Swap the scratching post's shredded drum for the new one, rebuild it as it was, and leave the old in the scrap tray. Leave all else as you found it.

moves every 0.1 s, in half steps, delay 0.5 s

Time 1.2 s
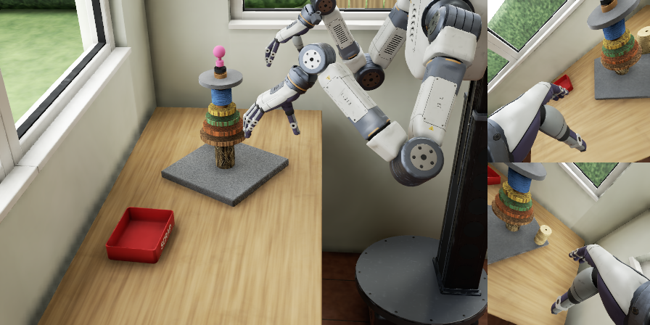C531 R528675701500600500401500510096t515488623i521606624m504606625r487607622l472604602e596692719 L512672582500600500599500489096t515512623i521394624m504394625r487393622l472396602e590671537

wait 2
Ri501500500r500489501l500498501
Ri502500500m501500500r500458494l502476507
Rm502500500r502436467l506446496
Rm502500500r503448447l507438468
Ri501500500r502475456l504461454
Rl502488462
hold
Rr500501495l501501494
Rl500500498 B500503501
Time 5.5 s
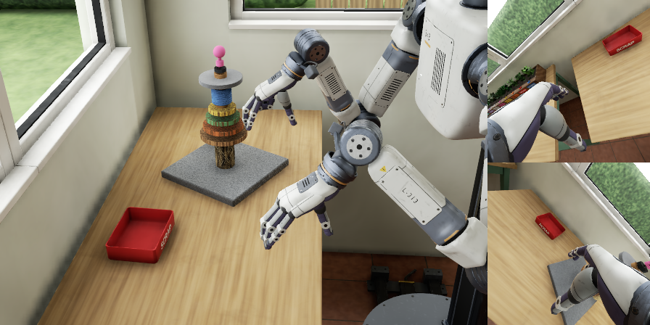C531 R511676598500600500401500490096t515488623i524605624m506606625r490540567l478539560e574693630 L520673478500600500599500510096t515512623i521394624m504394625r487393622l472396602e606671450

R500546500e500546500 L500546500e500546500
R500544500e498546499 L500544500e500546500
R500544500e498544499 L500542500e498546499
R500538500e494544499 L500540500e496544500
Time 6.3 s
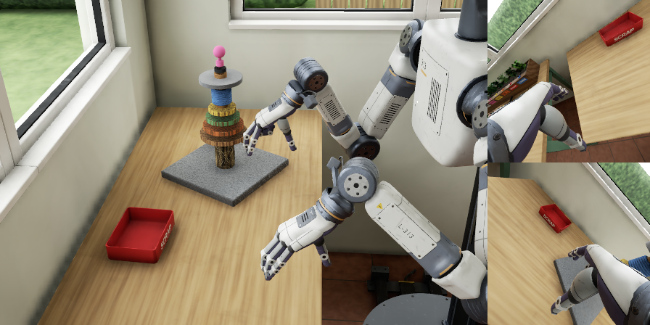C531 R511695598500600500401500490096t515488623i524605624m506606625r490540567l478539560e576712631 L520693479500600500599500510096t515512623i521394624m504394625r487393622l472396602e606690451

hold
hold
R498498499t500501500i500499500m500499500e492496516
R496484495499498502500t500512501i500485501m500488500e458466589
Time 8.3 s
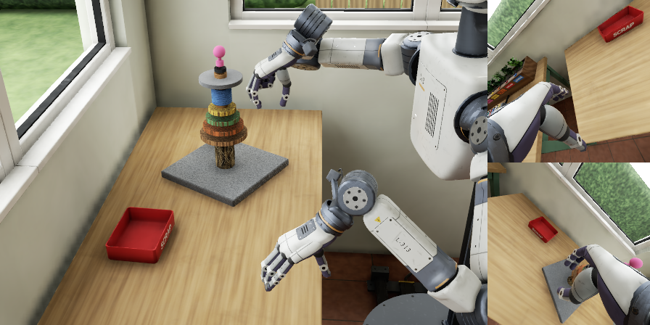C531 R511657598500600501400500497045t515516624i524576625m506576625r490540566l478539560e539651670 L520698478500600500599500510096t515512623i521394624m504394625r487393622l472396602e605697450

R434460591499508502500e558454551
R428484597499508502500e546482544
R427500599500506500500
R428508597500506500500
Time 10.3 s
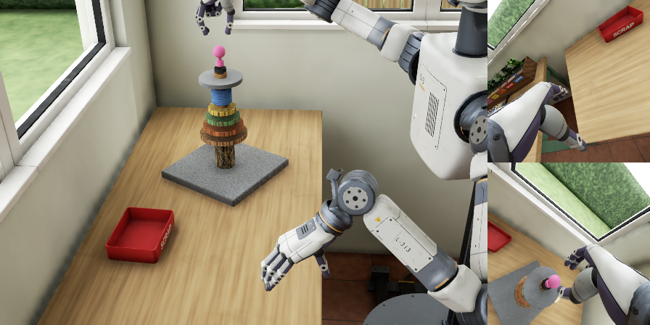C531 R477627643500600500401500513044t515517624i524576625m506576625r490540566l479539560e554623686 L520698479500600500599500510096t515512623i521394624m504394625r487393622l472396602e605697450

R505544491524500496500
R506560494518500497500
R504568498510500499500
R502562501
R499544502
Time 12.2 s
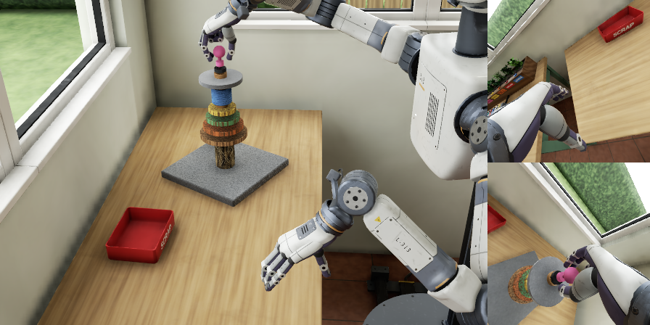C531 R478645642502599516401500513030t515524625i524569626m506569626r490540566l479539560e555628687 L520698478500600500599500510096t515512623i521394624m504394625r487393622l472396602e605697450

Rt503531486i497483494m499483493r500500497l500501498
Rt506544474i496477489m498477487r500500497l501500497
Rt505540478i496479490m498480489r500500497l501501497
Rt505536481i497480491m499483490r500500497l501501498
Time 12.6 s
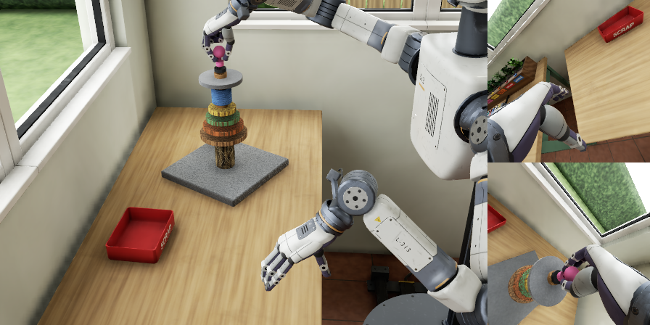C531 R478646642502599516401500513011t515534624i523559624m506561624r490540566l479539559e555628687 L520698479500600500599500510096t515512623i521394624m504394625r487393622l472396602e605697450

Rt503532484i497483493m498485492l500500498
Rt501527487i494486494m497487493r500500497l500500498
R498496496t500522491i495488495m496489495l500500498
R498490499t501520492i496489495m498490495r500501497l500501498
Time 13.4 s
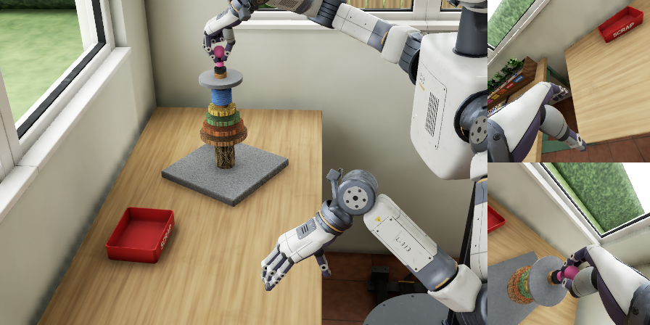C531 R478646642501599516401499513007t516536623i526557625m507558624r490540560l479540554e555629688 L520698479500600500599500510096t515512623i521394624m504394625r487393622l472396602e605697450

R501482498
R500482500
R499482502t501513496i498493497m500493496r500501499
R500480500t500505499i499498499m500498499r499500500
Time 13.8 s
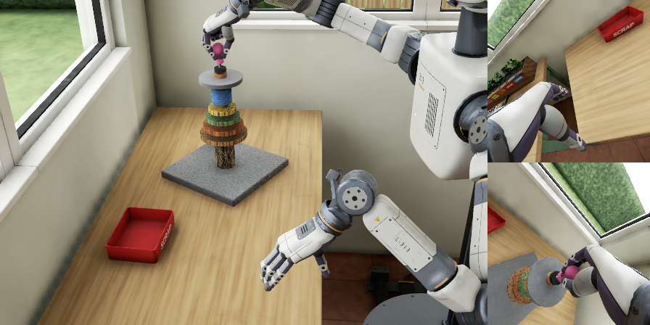C531 R478643642501599516401499513005t516537623i523557625m506558625r490541557l478541552e555628687 L520698479500600500599500510096t515512623i521394624m504394625r487393622l472396602e605697450

R500484500t500500499i500501500m500501500r500499500
R500490500t500500499
Rt500501500
hold
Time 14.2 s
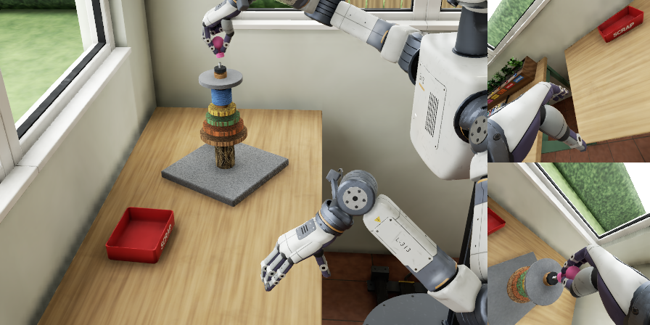C531 R478640642502599516401500513004t516537623i524556625m506557625r490542556l478542551e554626686 L520698479500600500599500510096t515512623i521394624m504394625r487393622l472396602e605697450

Rt500499501i499500500m500498499r500499509l501497508
Rt500503499i499498499m500496498r500499508l501497507
Rt500505498m500495497r499501503l501499503
Rt500503499i500499500m500497499r500500497l500501498
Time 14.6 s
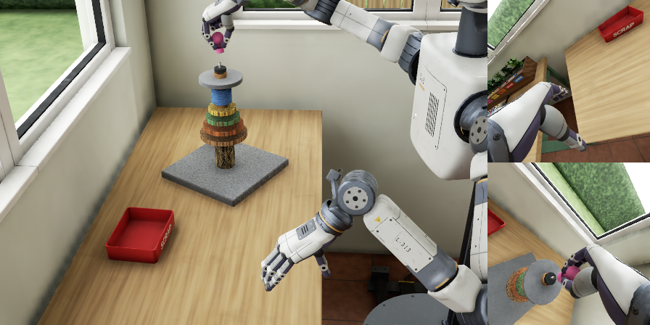C531 R478636642502599516401500513007t516536623i524556625m506559626r490541556l478542551e553625685 L520698478500600500599500510096t515512623i521394624m504394625r487393622l472396602e605697450

Rr500500497
Rt500504499m500497499r500500497l500500498
R499498490500502500500l500501498
R494494475499504502500e489488487
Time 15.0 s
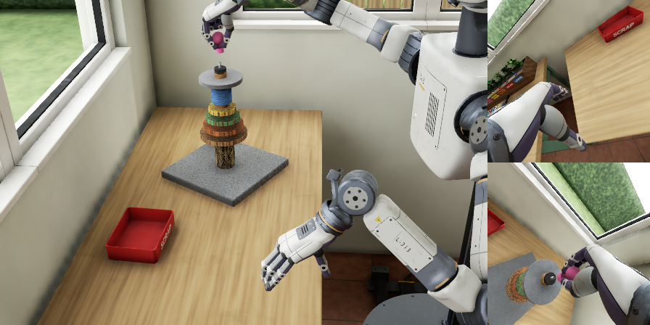C531 R478636642502599516401500513007t516535623i523556624m506559625r490540564l479539557e553625685 L520698479500600500599500510096t515512623i521394624m504394625r487393622l472396602e605697450

R490506454499508502500t500503500r500501499e479488476
R486532438499510502500
R483560423501514503500t500502500m500498499r500501500
R481576419500516504500r500500501l501499501
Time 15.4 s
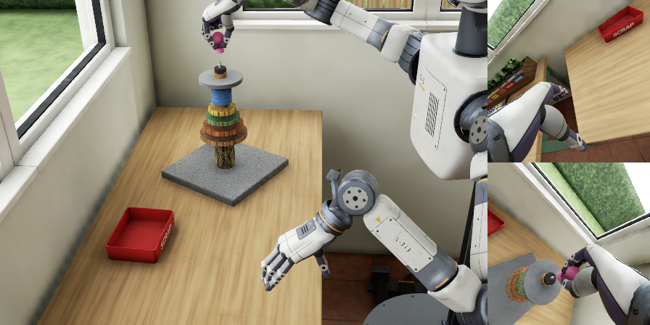C531 R478636642502599516401500514007t516535623i524556625m506558626r490541560l479540554e553625685 L520698479500600500599500510096t515512623i521394624m504394625r487393622l472396602e605697450

R481584419500516504500
R482588421500516504500t500501499i500501500r500500502l500499502
R484592425499516506500t499500500m500498500r500500502e462526451
R484596430499516506500m500499500r500500502l500500502
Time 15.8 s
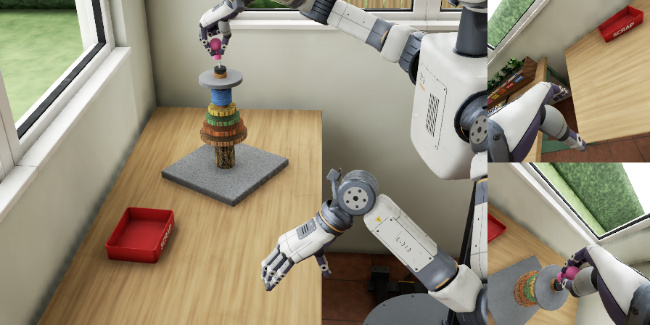C531 R476640633502599515402499519007t516535624i524556625m506558626r490542558l478541553e550624681 L520698478500600500599500510096t515512623i521394624m504394625r487393622l472396602e605697450

R485600435499516506500t500501499m500498499
R487604441500516504500t500501500
R490608447500516504500
R491610453500516504500t500503499e477548453
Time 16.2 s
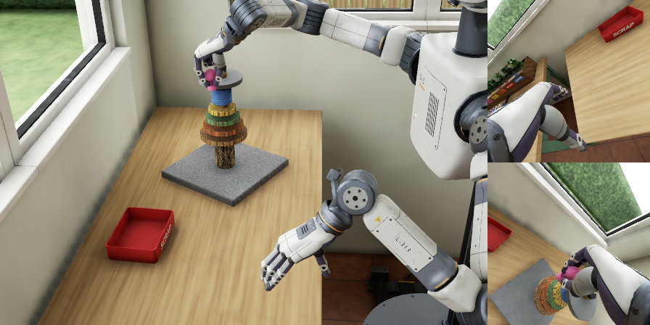C531 R473656617500599515405496530008t516535624i524557625m506559626r490541560l479540554e542628672 L520698479500600500599500510096t515512623i521394624m504394625r487393622l472396602e605697450

R491612457499516506500e479548450
R492612463499516506500t500503499i500499500r500500499l500500499
R493612465500516504500
R492614467500516504500t500504499i500498500m500497499
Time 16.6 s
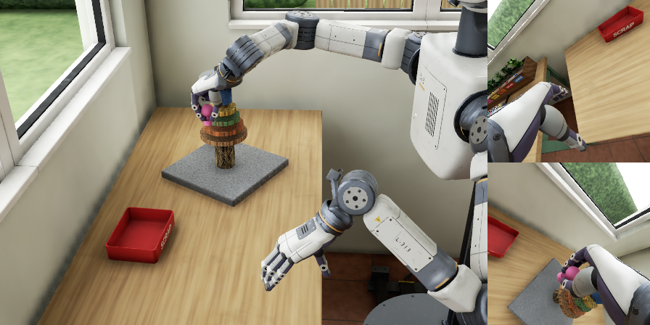C531 R470676605499599514409493540009t515534624i524557625m506559626r490541562l478540556e535636662 L520698479500600500599500510096t515512623i521394624m504394625r487393622l472396602e605697450

R493616468500514504500r500500499l501500499e492558447
R497616475500512504500i500499500e496556451
R497606482500508504500
R499590490499504502500t500503499m500498499
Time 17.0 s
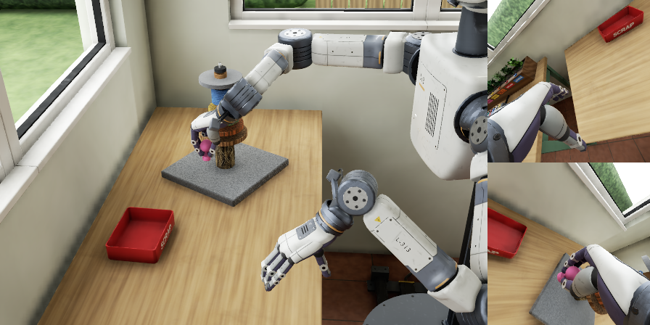C531 R468698597497599514414490550008t515535623i524557625m506559626r490541561l478540555e531646653 L520698478500600500599500510096t515512623i521394624m504394625r487393622l472396602e605697450

R499566497
R500546500t500502500i500501500
R500524500t500501500i500501500m500499500
R501506498t500501500i500499500m499500500
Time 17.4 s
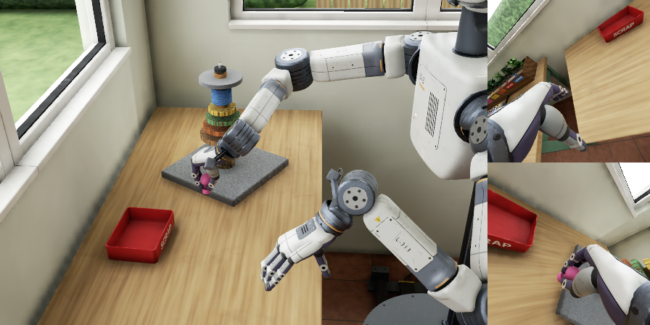C531 R467720591496599514419488558008t515535623i524556625m506558626r490541560l479540554e529657643 L520698478500600500599500510096t515512623i521394624m504394625r487393622l472396602e605697450

Rt500498500i500502500m500502500
Rt500496500i500504500m500504500
R500502500t500488500i501513500m500512500r500500502l500500501
Rt500472500i500528500m500523500l500500502
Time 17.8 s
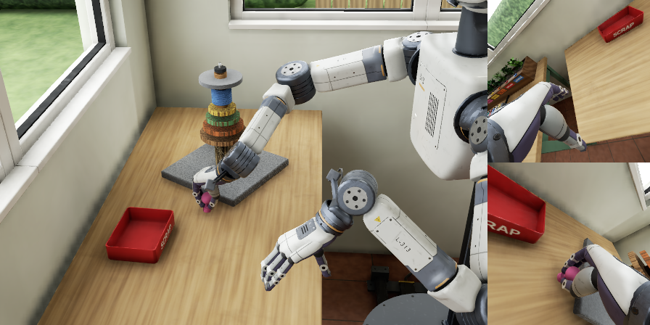C531 R467732590495599514420488559008t515534624i524557625m506558625r490541560l479540554e530665639 L520698479500600500599500510096t515512623i521394624m504394625r487393622l472396602e605697450

Rt500477500i499524500r499500503l500500503
Rt500487500i499514500
Rt500498500i499502500r500500502
Ri500499500r500500502l500500502
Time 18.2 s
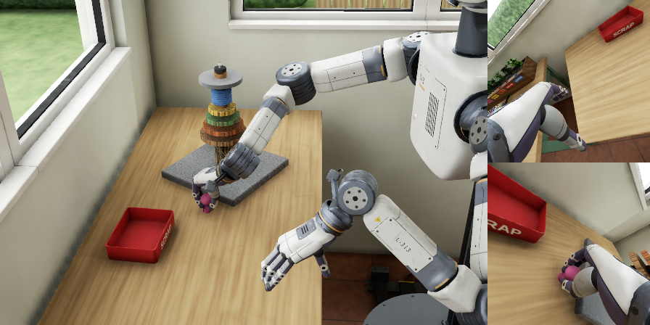C531 R467732590495599514420488558011t515533623i524558625m506560626r490541560l479540554e530666638 L520698478500600500599500510096t515512623i521394624m504394625r487393622l472396602e605697450

hold
R500496500
R500482500r500499501l500499501
R500460500t500506500i500495500m500495499r500499501e494476506
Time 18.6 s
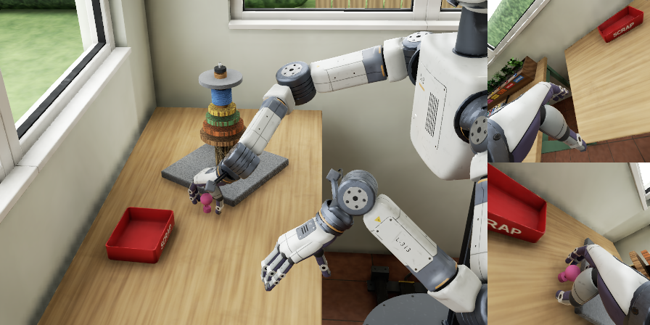C531 R467732590495599514420488558059t515509624i524584625m506583626r490541563l479540557e530666638 L520698479500600500599500510096t515512623i521394624m504394625r487393622l472396602e605697450

R503432502500502500500e493462512
R507408504500506500500i500495500m500495500l501500500e492452516
R516392505499518502500t500504500i500498500m500499500e493452512
R523386504497532501500t501516498i499492499m500493499r500500498l501500498e491452499
R529384506497538501500t500505500i500497500m500497500r501500500l501500500e491450492
R534384506497540501500t501516497i499491499m500491498r500500498l500500498e490430489
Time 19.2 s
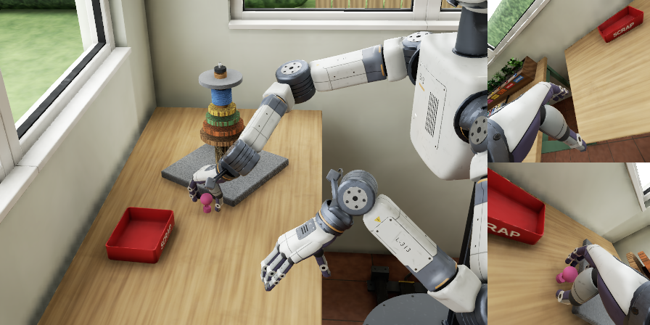C531 R467729590495599514420488558056t515511624i524582625m506582625r490540566l478539559e530664639 L520698479500600500599500510096t515512623i521394624m504394625r487393622l472396602e605697450

R535382507497540501500t499492501i501503501m500502501r500500501l500500501e493410491 Le500502500
R534384509497542501500e498388487
R533380508496542502500e508364484
R534382509496542502500i500502500e518352478
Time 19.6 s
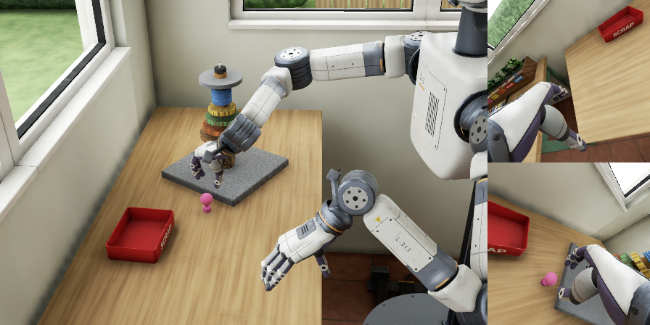C531 R469712591495599514425488564046t515517624i524578625m506578625r490540566l479539559e528655641 L520698479500600500599500510096t515512623i521394624m504394625r487393622l472396602e605697450

R533384511496542500500e529358475
R532384512496542500500e539366474
R526394518496542500500e544384477
R523402528496542502500e547398479
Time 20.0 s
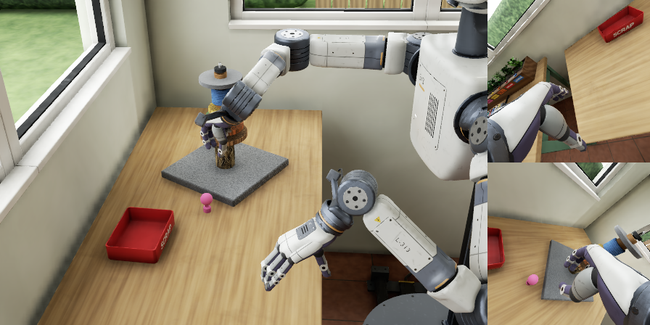C531 R476687593498599512447489584037t515522624i524575625m506574625r490540565l479539559e527639640 L520698479500600500599500510096t515512623i521394624m504394625r487393622l472396602e605697450

R516416540496542502500e545416487
R511426548497542501500e543432491
R504442560496540500500e534448497
R497454571497540501500e530460504
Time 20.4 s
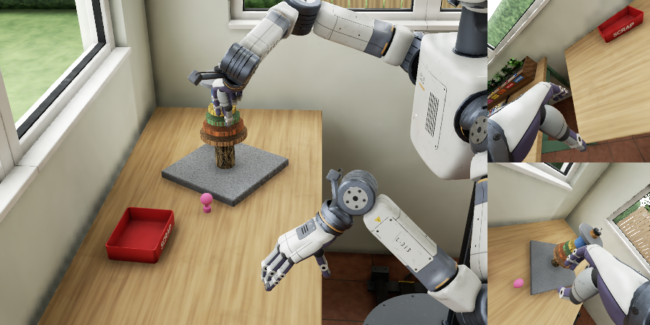C531 R483665595500600509472491596044t515517624i524576626m506576625r490540566l479539559e532612636 L520698478500600500599500510096t515512623i521394624m504394625r487393622l472396602e605697450

R489468580496540502500e522474511
R484480589496542502500e512486514
R479494602496542502500e504500521
R475504608497540501500e495512525
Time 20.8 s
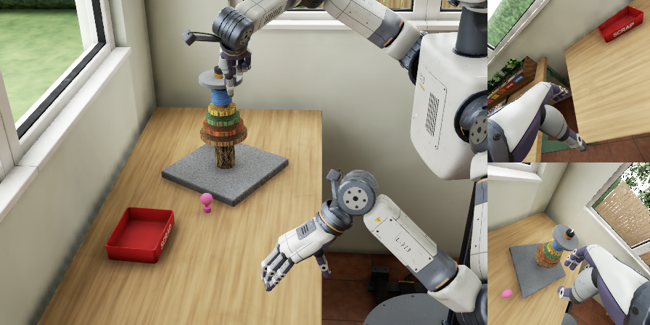C531 R486648601501600506500494600044t515517624i524576626m506576625r490540566l479539559e541594633 L520698478500600500599500510096t515512623i521394624m504394625r487393622l472396602e605697450

R471514611497540501500e487522525
R471524606496538502500e482530526
R479542578499528502500e481536528
R488556544e482540534
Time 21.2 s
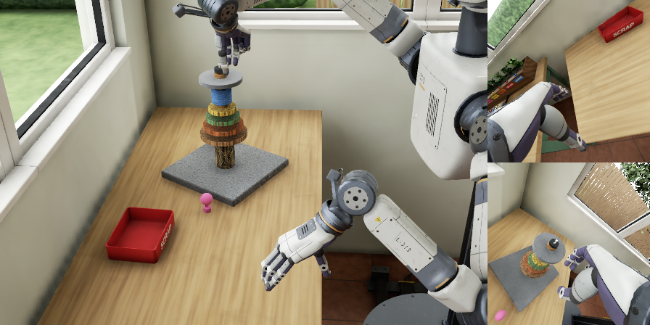C531 R485641614501600504524496597044t515517624i524576626m506576625r490540566l479539559e546588635 L520698478500600500599500510096t515512623i521394624m504394625r487393622l472396602e605697450

R495554516500504500500e487532530
R498538503t500507500i500494500m500494500e492522521
R500520500t501505500i500497500m500498500e496510511
R500510500t502522495i499489498m500490497r500500498l500500498
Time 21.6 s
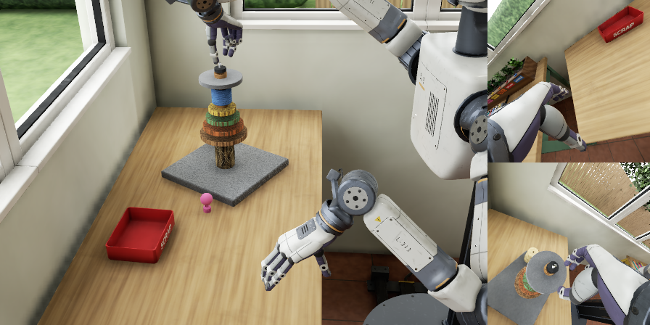C531 R479642637501600500553500585044t515517624i524576626m506576625r490540566l479539559e544592640 L520698479500600500599500510096t515512623i521394624m504394625r487393622l472396602e605697450

Rt500504500i500494500m500495500r500500501l500500501
Rt500497500r500500501l500500501
Rt500504499i500499500m500499500r500500501l500500501
Rt502526492i499490497m500490496r500500498l500500498
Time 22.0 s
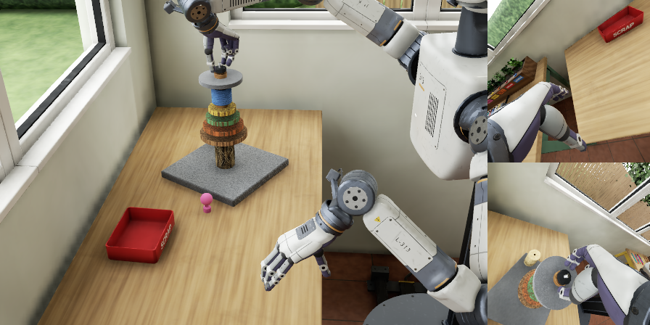C531 R478652643500600500558500582042t515518624i524575626m506575625r490540566l479539559e541598645 L520698479500600500599500510096t515512623i521394624m504394625r487393622l472396602e605697450

Rt503536486i498484494m500485493r500500497l501500497
R500500500500478500500t504537485i498484494m500484493r500500497
R503500502500438500500t504538483i497482493m499482492r500500497l501501497
R503498502500402500500t504538482i497481493r500500497e547474570
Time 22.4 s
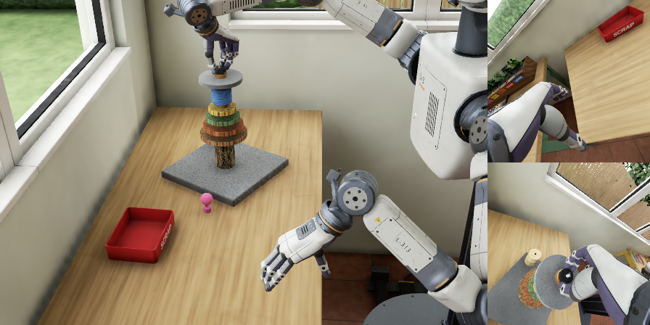C531 R477653643500600500558500582028t516525624i524568625m506569625r490540565l479539559e541599646 L520698478500600500599500510096t515512623i521394624m504394625r487393622l472396602e605697450

R503500502500388500500r500500497l501500498
R503500502500386500500t501535484i498483494m500485493r500500497l500500498e554504600
R503500502500386500500t500531487i499485495m500487494l500500498e553528611
R503500502500384500500t499528489i499487496m501488495r500501497l500500498e552548615
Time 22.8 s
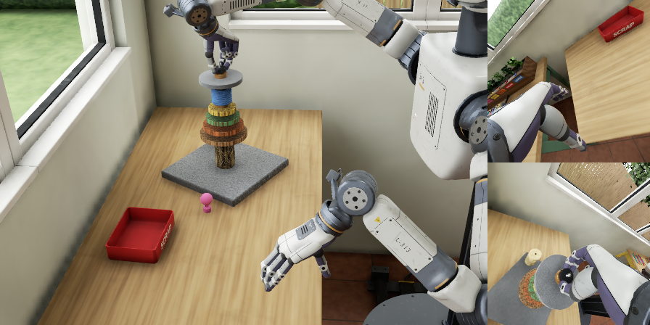C531 R477653643500600500554500584024t516528623i524566625m506567624r490540563l479539557e541598647 L520698478500600500599500510096t515512623i521394624m504394625r487393622l472396602e605697450

R502500504499384502500t499525491i499488497m500489496l500501498e554560612
R502500504499386502500t499522492i498490497m500490496
R500500504499386502500t499521493m500491497r499501499
R500500504500386500500t499519494i498491497r499501499l500501499
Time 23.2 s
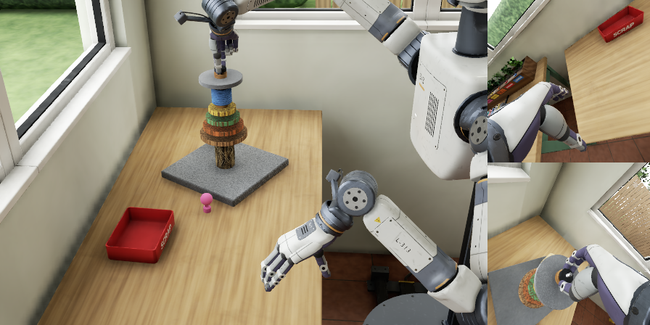C531 R478653642500600500489500599023t518528623i523566624m505567624r490540560l479540555e550595661 L520698478500600500599500510096t515512623i521394624m504394625r487393622l472396602e605697450

R500500504500386500500t499521493i499490497e547552558
R500500504499388502500t500523492m500490496r500501499
R498500503497392501500t500528490i499487496m500487495r500502499
R498500503497396501500t501531487i498486495m499486494
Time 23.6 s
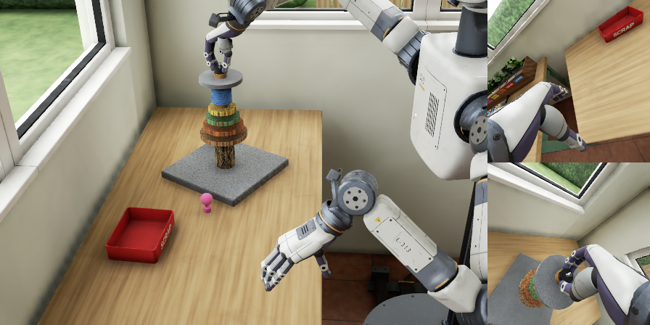C531 R478653642500600500423501564024t517528623i524567625m506567624r490541557l479541552e560605682 L520698478500600500599500510096t515512623i521394624m504394625r487393622l472396602e605697450

R496500502499396502500t502534486i497482494m499482493
R496500502499396502500i497483495
R496498502498392499500m500483494
R496500502498386499500t501525492i499488497m500488496
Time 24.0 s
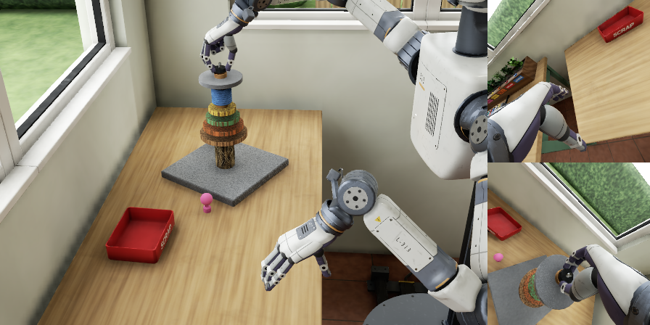C531 R478653642501600501400501493025t516527623i524566625m506568624r490542556l478542551e568615693 L520698478500600500599500510096t515512623i521394624m504394625r487393622l472396602e605697450

R496500502498384499500t500507498i500497499m500496499
R497500501497404501500t500499500i500501500m500501500
R497500501498482499500t500497500i499503500m500503500e483498485
R498500499498562499500t499494500i499505500m500506500
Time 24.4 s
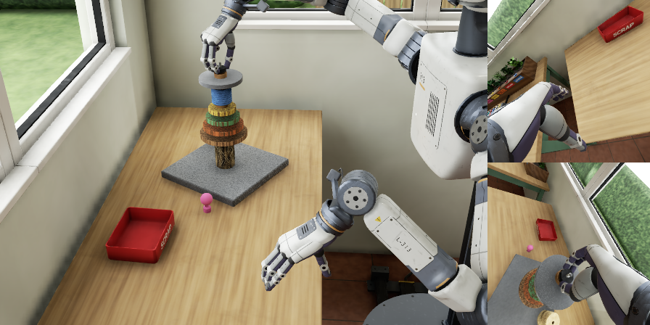C531 R478653642500600501428501431024t516527624i524566624m506567624r490543556l478542551e566621694 L520698478500600500599500510096t515512623i521394624m504394625r487393622l472396602e605697450

R502500501500608500500t498494500i499508500r500500503l500500503
R502500501499616502500t498495500i500506500r500498506l500499503e575492554
R500500500499612502500t499498500i500502500m500502500r500496505l501498506
R499500497498610499500r500498505
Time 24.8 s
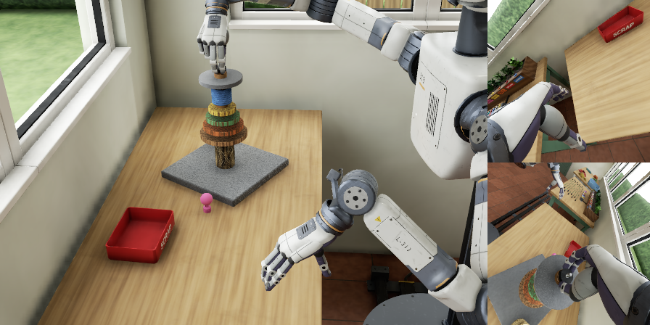C531 R478653643500600501485501401025t516526624i524566625m506567625r490543556l478542551e553623684 L520698479500600500599500510096t515512623i521394624m504394625r487393622l472396602e605697450

R499500497498608499500r500501503l500500503
R500498500500610500500r500501503l500500502e507466492
R500500500500610500500r500500502
R498498499502618501500i500501500
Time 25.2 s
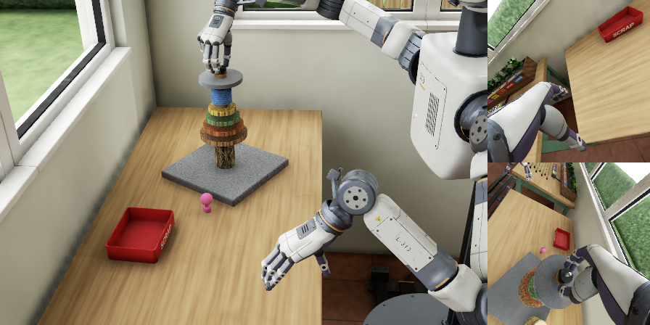C531 R478653643500600501442501419039t515519624i523574625m506573625r490543559l478541553e563623693 L520698479500600500599500510096t515512623i521394624m504394625r487393622l472396602e605697450

R498500499500622500500r500499501l500499501e454444445
R498500499502626501500
R498500499502626501500r500500501
R498500499501626498500e428462406
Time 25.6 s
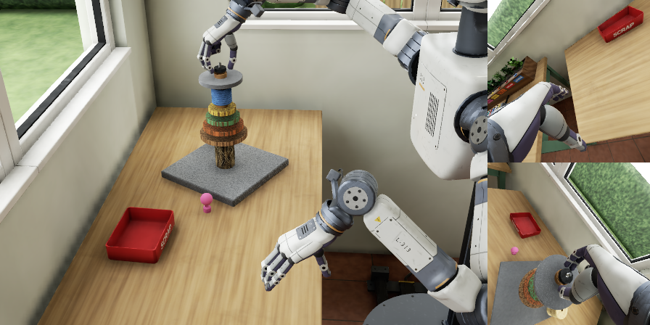C531 R478653643501600500402501478040t515519624i523574625m506574625r490541564l478540558e568619695 L520698479500600500599500510096t515512623i521394624m504394625r487393622l472396602e605697450

R498500499499626497500
R500500500501626498500e432488403
R501502498501624498500t500504500i500496500m500496500e435498403
R501504498500624496500e450484393
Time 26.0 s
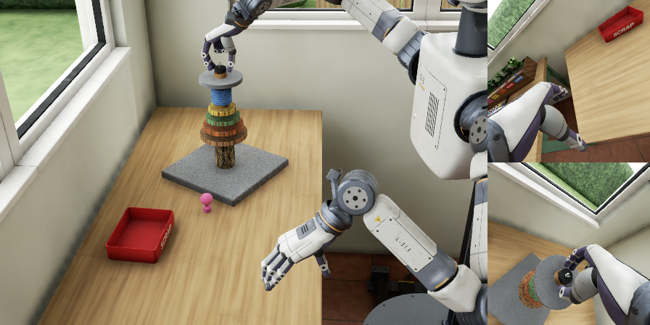C531 R478653643500600499416500554041t515519624i523575625m506574625r490540565l478539559e561609686 L520698478500600500599500510096t515512623i521394624m504394625r487393622l472396602e605697450

R501502498499608497500t500504500i500496500m500496500e465476395
R499496497500566500500t500503500i500496500m500496500
Rt500503500i500496500m500496500
R502500501500502500500t500503500
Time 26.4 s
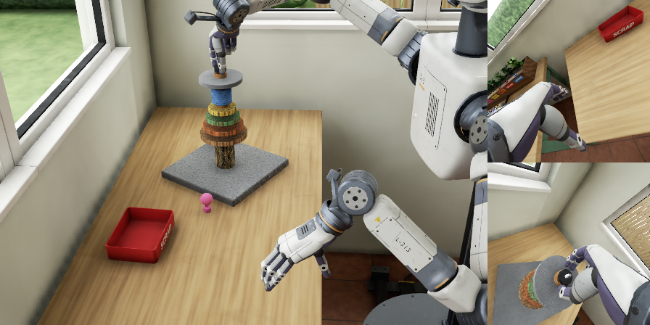C531 R478653643499600500485500599041t515519624i523575625m506574625r490540566l478539559e548604668 L520698478500600500599500510096t515512623i521394624m504394625r487393622l472396602e605697450

Rt500500501i500499500m500499500l501500500
R500502500500496500500t501509498i500496499m500496498r500500498l501501499
R498500499500462500500t501517495i499493498m500493497r500500497l501501497e518480517
R500500500500418500500t501517495
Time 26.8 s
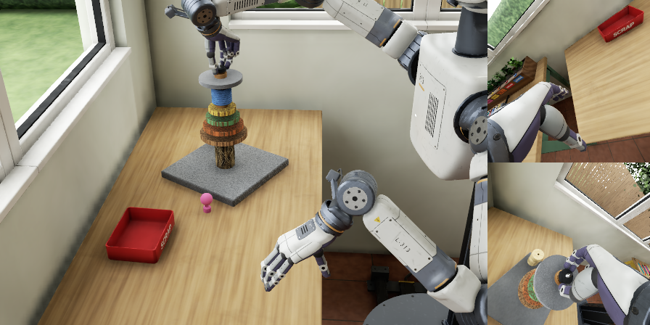C531 R478653642500600500551500586032t515523624i523570625m506570625r490540566l478539559e541600650 L520699478500600500599500510096t515512623i521394624m504394625r487393622l472396602e605697450

R500498500500386500500t501518495i499490497m500490497r500500497
R500500500500378500500t502518495i499489497r500500497l500500498
R500500500500376500500t502520494i499488497m500490497l500500498e559516608
R500500500499376502500i499489497r500500497l500500498e560542615
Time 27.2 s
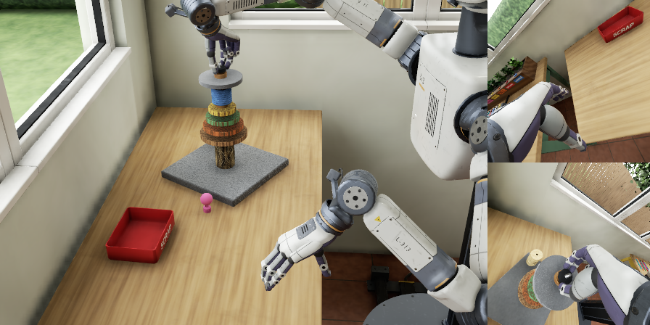C531 R478653643500600500552500586028t515525624i524568625m506568625r490541566l479539559e541601650 L520698479500600500599500510096t515512623i521394624m504394625r487393622l472396602e605697450

R500500500497376501500t501519494l500501498
R500500500500376500500t501518495i498490498m500491497r500501497l500501498
R500500500500378500500
R500500500500380500500t501515496i498492498m500493498r500501498l500501498e552556569
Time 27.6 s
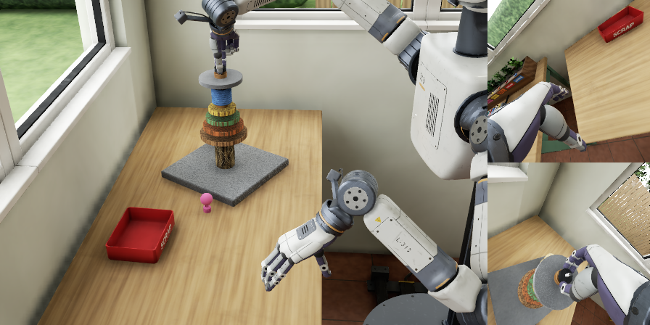C531 R478653643500600500489500599025t515527624i524567625m506566625r490541562l479540556e550596662 L520698478500600500599500510096t515512623i521394624m504394625r487393622l472396602e605697450

R500500500500386500500t501514497i499493498m500494498r500501498
R501500498500390500500t501512497
R501500498498396499500t501511497i499494498m500495498r499501499
R499500497498396499500t501510498r499501499
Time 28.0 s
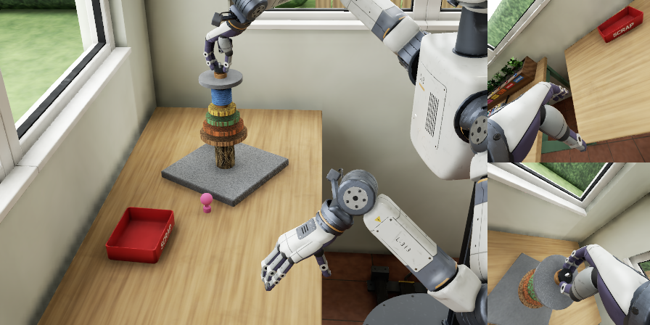C531 R478653643500600500419500559025t515527624i524567625m506566625r490541559l478541553e561604683 L520698479500600500599500510096t515512623i521394624m504394625r487393622l472396602e605697450

R501500498499396502500i499494499e469552498
R500500500499390502500t501513496i499493498m500494498
R500500500500386500500t501513497i499494499
R501500498500378500500t500505499i500497499m500498499
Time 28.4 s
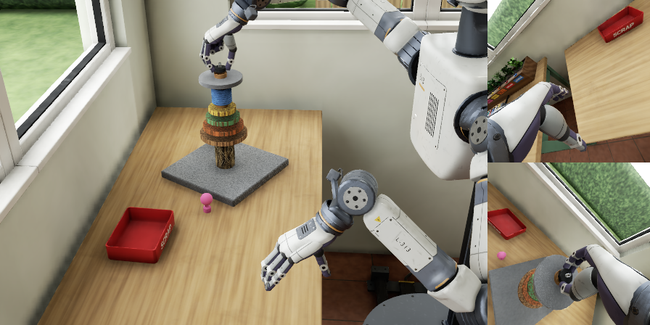C531 R478653643500600501400500494026t515526624i524567625m506567625r490542557l478542551e569615694 L520698479500600500599500510096t515512623i521394624m504394625r487393622l472396602e605697450

R501500498500382500500t500499500i500501500m500501500
R501500498500448500500t500497500i500503500m500503500
R500500500500538500500t500495500i500504500m500505500
R502498504502602501500t499495500i500504500m500506500r500499504l501498502e576496564
